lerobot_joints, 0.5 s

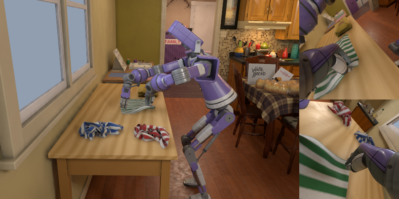R joints 101 -3 -75 43 90 -56 -55, 616 136 845, 17 0 -99, 3 100 1, 0, tips 15 43 124, 21 53 126, 4 51 125, -13 51 122. L joints 122 58 -117 115 108 -33 -42, 426 116 845, 1 -5 -100, -14 99 -5, 1, tips 15 -41 123, 20 -58 125, 4 -57 124, -13 -54 122. Torso joints 390. Base. Camera 476 1862 1450, -2 -95 -30, -100 2 2
{"right_j1.pos": 101.5, "right_j2.pos": -2.8, "right_j3.pos": -75.1, "right_j4.pos": 43.3, "right_j5.pos": 89.9, "right_j6.pos": -55.7, "right_j7.pos": -55.2, "right_grip.pos": 0, "right_thumb_x.pos": 14.6, "right_thumb_y.pos": 43.4, "right_thumb_z.pos": 123.9, "right_index_x.pos": 21.2, "right_index_y.pos": 53.0, "right_index_z.pos": 125.7, "right_middle_x.pos": 3.8, "right_middle_y.pos": 50.7, "right_middle_z.pos": 125.2, "right_ring_x.pos": -12.9, "right_ring_y.pos": 50.8, "right_ring_z.pos": 121.8, "left_j1.pos": 122.5, "left_j2.pos": 57.9, "left_j3.pos": -116.6, "left_j4.pos": 114.9, "left_j5.pos": 108.4, "left_j6.pos": -33.3, "left_j7.pos": -41.9, "left_grip.pos": 1, "left_thumb_x.pos": 15.3, "left_thumb_y.pos": -40.7, "left_thumb_z.pos": 122.9, "left_index_x.pos": 20.4, "left_index_y.pos": -57.5, "left_index_z.pos": 125.1, "left_middle_x.pos": 3.7, "left_middle_y.pos": -56.7, "left_middle_z.pos": 124.4, "left_ring_x.pos": -13.1, "left_ring_y.pos": -54.4, "left_ring_z.pos": 122.1, "t1.pos": 389.9, "forward.pos": 0.0, "left.pos": 0.0, "turn_left.pos": 0.0}

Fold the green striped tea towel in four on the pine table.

{"right_j1.pos": 101.5, "right_j2.pos": -2.8, "right_j3.pos": -75.1, "right_j4.pos": 43.2, "right_j5.pos": 89.9, "right_j6.pos": -55.7, "right_j7.pos": -55.3, "right_grip.pos": 0, "right_thumb_x.pos": 14.7, "right_thumb_y.pos": 45.6, "right_thumb_z.pos": 122.5, "right_index_x.pos": 20.7, "right_index_y.pos": 49.8, "right_index_z.pos": 124.4, "right_middle_x.pos": 3.8, "right_middle_y.pos": 49.7, "right_middle_z.pos": 124.8, "right_ring_x.pos": -12.9, "right_ring_y.pos": 50.9, "right_ring_z.pos": 121.7, "left_j1.pos": 122.5, "left_j2.pos": 57.8, "left_j3.pos": -116.7, "left_j4.pos": 114.8, "left_j5.pos": 108.4, "left_j6.pos": -33.2, "left_j7.pos": -41.8, "left_grip.pos": 0, "left_thumb_x.pos": 16.5, "left_thumb_y.pos": -51.8, "left_thumb_z.pos": 118.4, "left_index_x.pos": 20.1, "left_index_y.pos": -48.3, "left_index_z.pos": 121.8, "left_middle_x.pos": 4.0, "left_middle_y.pos": -53.2, "left_middle_z.pos": 122.7, "left_ring_x.pos": -12.4, "left_ring_y.pos": -53.4, "left_ring_z.pos": 122.0, "t1.pos": 389.9, "forward.pos": -5.4, "left.pos": 63.9, "turn_left.pos": -0.1}
